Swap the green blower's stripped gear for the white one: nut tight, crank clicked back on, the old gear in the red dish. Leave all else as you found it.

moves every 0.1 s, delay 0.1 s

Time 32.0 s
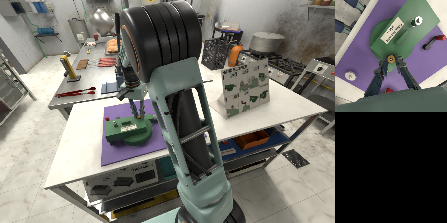C541 R464618376500600500401500515023e499513302

R501499499500446499500
R501499499500446499500
R501499499500446499500
R501499499500447499500
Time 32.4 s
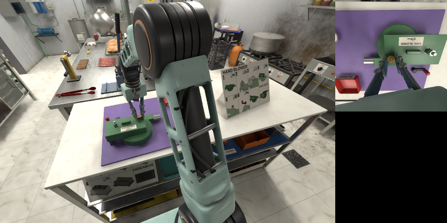C541 R464618376499600500422500438023e503513304

R501499499500446499500
R501499499500446499500
R502499500500446499500
R502499500500446499500
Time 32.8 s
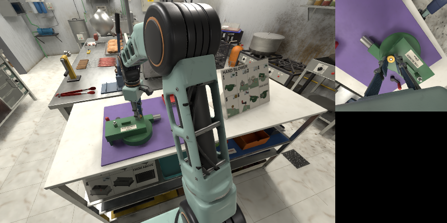C541 R464618376499600500492500400023e506513306

R502499500501446499500
R502499500501446499500
R502499500500446499500e505501502
R501499500500446500500
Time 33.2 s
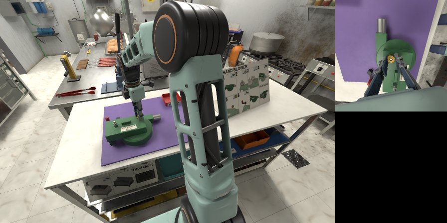C541 R464618375500600500568500426023e510513308

R501499501500446500500
R501499501500446499500
R501499501500447499500
R501499501500454500500
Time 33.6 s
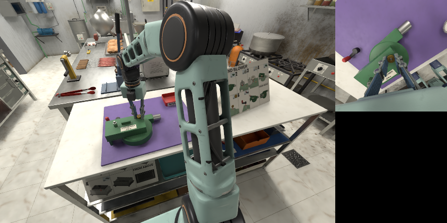C541 R464617375500600500600500499023e513514310

R501499501500467500500
R501499501500477500500
R501500501500479500500
R501501500500479499500e514504510
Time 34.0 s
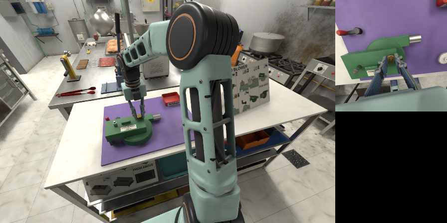C541 R464617376500600500589500546023e516514312

R501500501500483499500e523508516
R501500501500492500500
hold
hold
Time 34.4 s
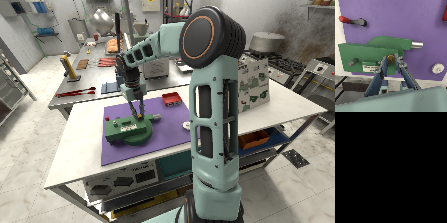C541 R464617376500600500577500563023e522517316

R501500501500500500512
hold
R500500500
hold
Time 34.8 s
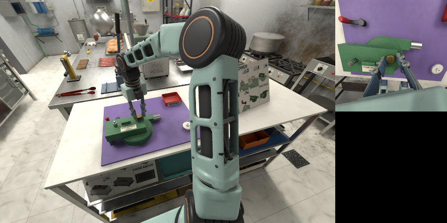C541 R465617376500600500577500563035e522517316

R500500499500509500500
R500500500500530501500
R499500500500547501500
R499500500500553500500
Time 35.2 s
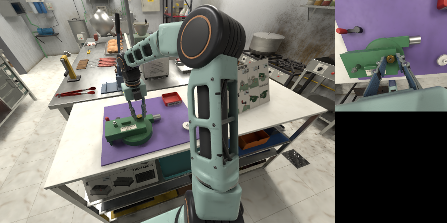C541 R465617376500600500593500537035e521516315

R500499500500554500500
R500499500500554500500
R500500500500553500500
R499500500500553500500
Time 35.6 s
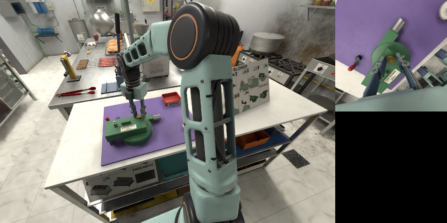C541 R465617376500600500591500458035e516515312

R500500499500554500500
R500500500500554500500
R500500500500554500500
R500500500500554500500
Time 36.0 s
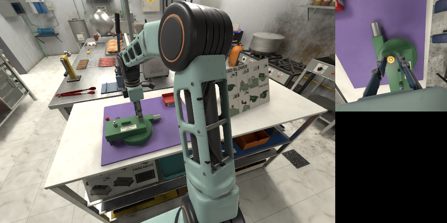C541 R464617376500600500531500405035e512514310

R500500500500554500500
R500500500500553500500
R500500500500554500500
R500500500500554500500
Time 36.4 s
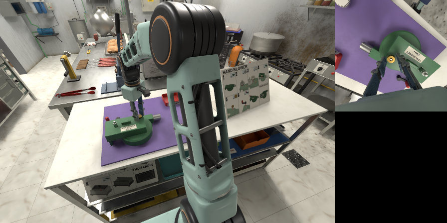C541 R465617376500600500452500412035e509513307

R500500500501554500500
R500500500500553501500
R500500500500553501500
R500500501500554500500
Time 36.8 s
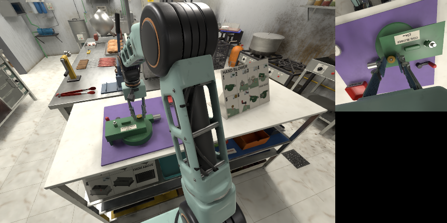C541 R465617376500600500403500475035e505513305

R500500500500554500500
R500500500500553500500
R500500499500554500500
R500500500500554500500
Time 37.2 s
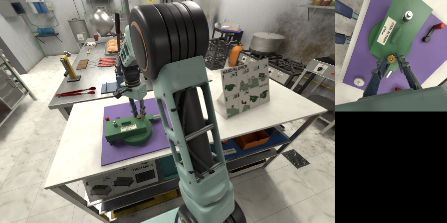C541 R464617376500600500416500554035e502513303

R500500500500554501500
R500500500500554501500
R500500499500553500500
R500500500500553500500
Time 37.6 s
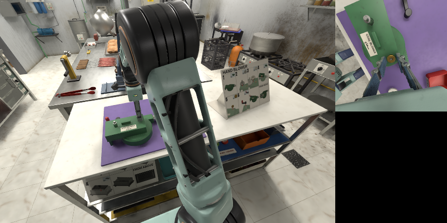C541 R465617376500600500483500598035e498513301

R500500500500554500500
R500500500500554500500
R500500500500550500500
R500500500500543500500
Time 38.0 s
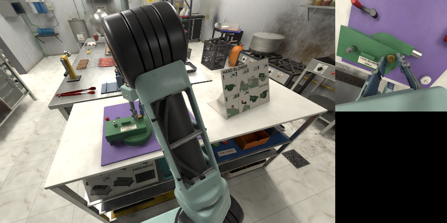C541 R465617376500600500560500580035e494514300

R500500500500536500500
R500500500500531500500e489503495
R500500500500518500500
hold
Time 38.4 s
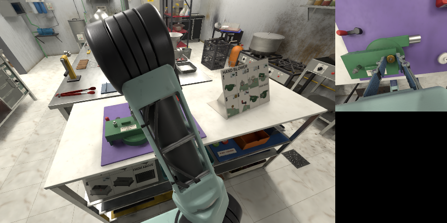C541 R465617376500600500592500540035e490515298

hold
R500500500500499500464
hold
hold
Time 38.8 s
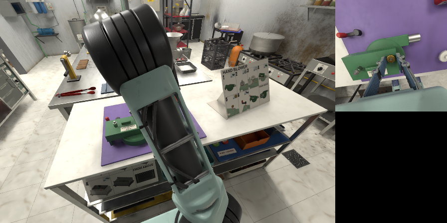C541 R465617376500600500592500539031e490515297

hold
hold
hold
R500500500500495500500
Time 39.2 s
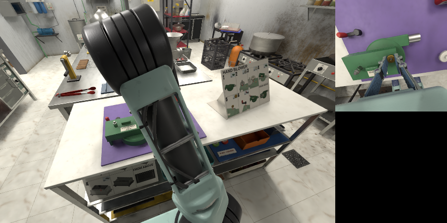C541 R465617376500600500592500539023e490515297

R500500500500475500500
R500500500500456500500
R500500500500447500500
R500500500500446500500
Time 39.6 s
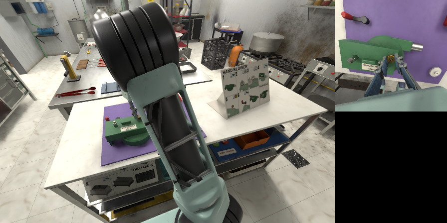C541 R464617376500600500565500576023e492515298

R500500500500447500500
R500500500501446500500
R500500500501447500500
R500500500500446500500
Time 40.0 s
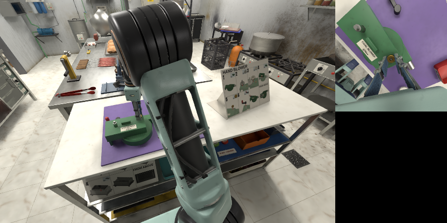C541 R464617376500600500489500599023e496514300

R500499500500446500500
R500499500500447500500
R500499500500446500500
R500499499500445499500
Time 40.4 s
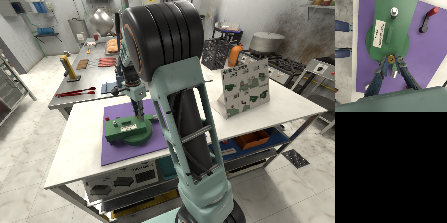C541 R464617376500600500420500560023e500513302

R500499499501445499500
R500499499500446500500
R501499500499446500500
R501499499500447499500
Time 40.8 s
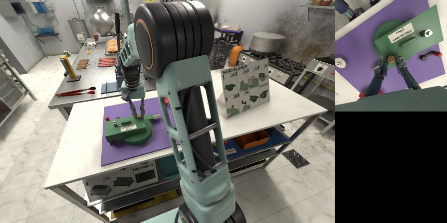C541 R464617376500600500402500482023e503513304

R501500499500447499500
R501500500500446499500
R501500500500446499500
R501500500500445499500
